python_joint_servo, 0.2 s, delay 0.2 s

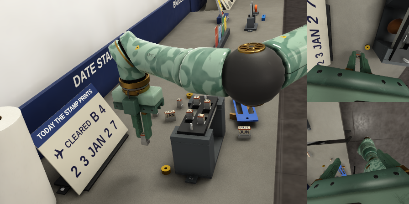R joints 141 39 -105 104 -94 120 -115, 387 -181 363, 0 -1 -100, -71 -71 1, 110. L joints 104 97 -101 91 123 -107 -30, 325 616 115, 1 1 -100, -85 -53 -1, 13. Torso joints 397. Base. Camera -256 892 535, 78 -42 -47, -54 -83 -14
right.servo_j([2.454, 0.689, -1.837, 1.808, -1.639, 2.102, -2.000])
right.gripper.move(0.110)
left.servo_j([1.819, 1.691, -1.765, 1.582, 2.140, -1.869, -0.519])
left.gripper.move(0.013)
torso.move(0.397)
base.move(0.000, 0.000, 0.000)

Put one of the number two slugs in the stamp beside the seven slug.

right.servo_j([2.450, 0.690, -1.836, 1.812, -1.639, 2.097, -1.996])
left.servo_j([1.878, 1.799, -1.583, 1.934, 2.404, -2.242, -0.026])
left.gripper.move(0.007)
torso.move(0.399)
